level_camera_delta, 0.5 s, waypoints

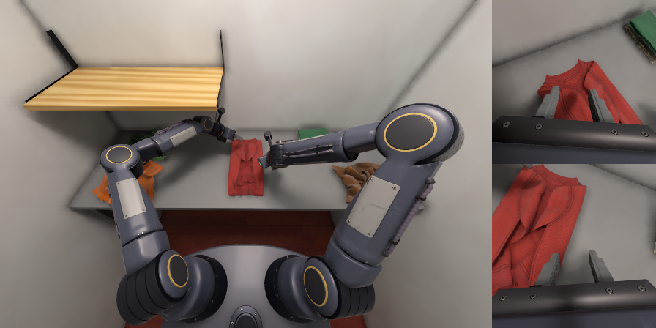R 103 588 479, -5 82 57, 92 -20 35, 46. L -48 591 637, 59 70 40, 73 -26 -63, 46. Base. Head 0 52. Camera 1469, 0 79 61, 100 0 0

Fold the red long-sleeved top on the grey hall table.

R491510647502439530500 L479527545525543516500 B500500500 E501499
